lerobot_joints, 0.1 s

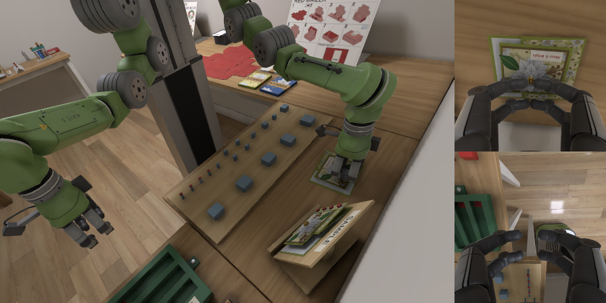R joints 56 -27 96 41 123 146 -114, 300 -515 910, 0 4 -100, -100 -1 0, 22, tips 18 -19 131, 18 19 130, -18 19 131, -18 -19 130. L joints -18 32 32 30 36 -112 -27, 624 19 815, 4 0 -100, -13 99 0, 7, tips 19 12 130, 18 -11 130, -18 -7 130, -18 8 130. Torso joints 681. Base. Camera 731 -429 1312, -60 43 -67, 70 69 -18
{"right_j1.pos": 56.2, "right_j2.pos": -27.4, "right_j3.pos": 96.4, "right_j4.pos": 41.1, "right_j5.pos": 122.9, "right_j6.pos": 145.7, "right_j7.pos": -114.4, "right_grip.pos": 18, "right_thumb_x.pos": 18.4, "right_thumb_y.pos": -19.3, "right_thumb_z.pos": 130.7, "right_index_x.pos": 18.4, "right_index_y.pos": 19.0, "right_index_z.pos": 130.4, "right_middle_x.pos": -18.4, "right_middle_y.pos": 19.4, "right_middle_z.pos": 130.9, "right_ring_x.pos": -18.4, "right_ring_y.pos": -18.9, "right_ring_z.pos": 130.2, "left_j1.pos": -18.4, "left_j2.pos": 31.7, "left_j3.pos": 32.2, "left_j4.pos": 30.1, "left_j5.pos": 36.0, "left_j6.pos": -112.3, "left_j7.pos": -27.4, "left_grip.pos": 5, "left_thumb_x.pos": 18.5, "left_thumb_y.pos": 11.6, "left_thumb_z.pos": 130.1, "left_index_x.pos": 18.4, "left_index_y.pos": -11.1, "left_index_z.pos": 130.2, "left_middle_x.pos": -18.4, "left_middle_y.pos": -7.5, "left_middle_z.pos": 129.9, "left_ring_x.pos": -18.4, "left_ring_y.pos": 7.6, "left_ring_z.pos": 129.9, "t1.pos": 681.1, "forward.pos": 0.0, "left.pos": 0.0, "turn_left.pos": 0.0}

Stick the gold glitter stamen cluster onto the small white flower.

{"right_j1.pos": 56.2, "right_j2.pos": -27.4, "right_j3.pos": 96.5, "right_j4.pos": 41.1, "right_j5.pos": 122.9, "right_j6.pos": 145.8, "right_j7.pos": -114.5, "right_grip.pos": 17, "right_thumb_x.pos": 18.4, "right_thumb_y.pos": -20.0, "right_thumb_z.pos": 130.9, "right_index_x.pos": 18.4, "right_index_y.pos": 19.1, "right_index_z.pos": 130.4, "right_middle_x.pos": -18.4, "right_middle_y.pos": 19.4, "right_middle_z.pos": 130.1, "right_ring_x.pos": -18.4, "right_ring_y.pos": -18.9, "right_ring_z.pos": 130.1, "left_j1.pos": -18.4, "left_j2.pos": 31.7, "left_j3.pos": 32.0, "left_j4.pos": 30.1, "left_j5.pos": 35.9, "left_j6.pos": -112.1, "left_j7.pos": -27.5, "left_grip.pos": 13, "left_thumb_x.pos": 18.5, "left_thumb_y.pos": 17.6, "left_thumb_z.pos": 131.1, "left_index_x.pos": 18.4, "left_index_y.pos": -18.1, "left_index_z.pos": 131.2, "left_middle_x.pos": -18.4, "left_middle_y.pos": -14.5, "left_middle_z.pos": 129.9, "left_ring_x.pos": -18.4, "left_ring_y.pos": 14.6, "left_ring_z.pos": 129.9, "t1.pos": 681.0, "forward.pos": 0.1, "left.pos": 0.1, "turn_left.pos": 0.0}
